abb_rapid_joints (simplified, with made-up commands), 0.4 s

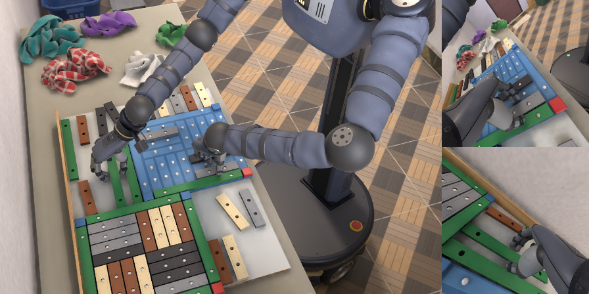R joints 40 6 -40 58 0 -63 53, 669 -120 765, -1 0 -100, 96 -28 -1, 29, tips 15 22 124, 24 68 126, 6 64 125, -10 40 66, -21 39 60. L joints 65 28 -100 89 95 -46 -53, 427 26 784, 1 8 -100, 26 96 8, 33, tips 15 -20 125, 24 -68 126, 7 -69 126, -10 -41 61, -22 -40 56. Torso joints 735. Base. Camera 909 759 1810, -38 -56 -74, -83 56 0
T_ROB_R: MoveAbsJ [39.6,6.1,-40.1,57.7,0.0,-63.3,52.9], v10, fine, tool0;
T_ROB_R: g_MoveTo 28.7;
T_ROB_R: Set_thumb [15.0,22.3,124.4];
T_ROB_R: Set_index [24.0,67.9,126.3];
T_ROB_R: Set_middle [6.1,64.2,125.5];
T_ROB_R: Set_ring [-9.9,40.1,66.2];
T_ROB_R: Set_little [-21.5,38.6,60.0];
T_ROB_L: MoveAbsJ [64.6,28.3,-99.6,89.1,94.7,-46.4,-53.3], v10, fine, tool0;
T_ROB_L: g_MoveTo 33.2;
T_ROB_L: Set_thumb [14.7,-20.0,124.8];
T_ROB_L: Set_index [24.2,-67.9,125.8];
T_ROB_L: Set_middle [6.5,-68.6,125.6];
T_ROB_L: Set_ring [-10.1,-40.5,61.5];
T_ROB_L: Set_little [-22.0,-40.3,55.7];
Set_torso [735.2];
Set_base [0.0,0.0,0.0];

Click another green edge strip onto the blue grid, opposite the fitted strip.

T_ROB_R: MoveAbsJ [39.5,6.2,-40.1,58.1,0.4,-63.9,52.6], v10, fine, tool0;
T_ROB_R: g_MoveTo 4.4;
T_ROB_R: Set_thumb [18.1,58.2,112.0];
T_ROB_R: Set_index [21.7,50.2,119.9];
T_ROB_R: Set_middle [5.3,49.0,117.5];
T_ROB_R: Set_ring [-9.9,40.1,62.2];
T_ROB_R: Set_little [-20.5,39.3,56.5];
T_ROB_L: MoveAbsJ [66.4,30.7,-101.4,90.6,93.9,-46.4,-53.4], v80, fine, tool0;
T_ROB_L: g_MoveTo 36.5;
T_ROB_L: Set_thumb [14.7,-21.1,124.8];
T_ROB_L: Set_index [24.1,-72.7,125.8];
T_ROB_L: Set_middle [6.5,-72.0,125.6];
T_ROB_L: Set_ring [-10.0,-40.5,65.1];
T_ROB_L: Set_little [-21.7,-40.1,58.6];
Set_torso [734.3];
